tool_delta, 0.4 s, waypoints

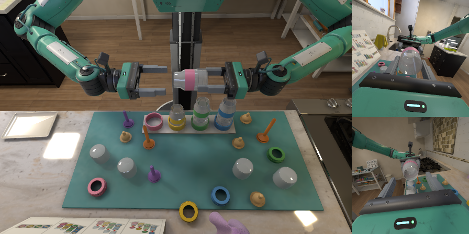R -47 390 428, 100 -1 -2, -2 0 -100, 84. L 65 390 425, -100 -2 1, 1 0 100, 58. Base. Camera 668, -2 80 60, 100 2 0

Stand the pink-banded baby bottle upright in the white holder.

R500501571501499500500 L500500500500500500490 B500500500
